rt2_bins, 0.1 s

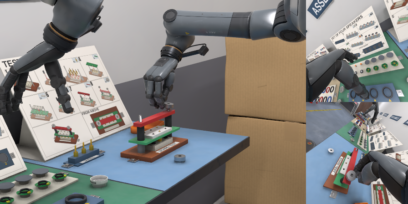R 462 -516 119, 3 1 -100, 49 87 3, 0, tips 14 48 119, 24 51 122, 6 54 123, -14 43 57. L 608 -29 215, 0 0 -100, -100 0 0, 96, tips 17 13 122, 29 -106 123, 6 -107 125, -18 -107 121. Camera 180 863 419, 21 -96 -20, -98 -21 -3

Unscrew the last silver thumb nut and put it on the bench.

0 128 128 128 128 128 128 255 128 128 128 128 128 128 128 128 128 128 128 128 128 127 128 128 128 126 0 128 128 128 128 128 128 128 128 128 128 128 128
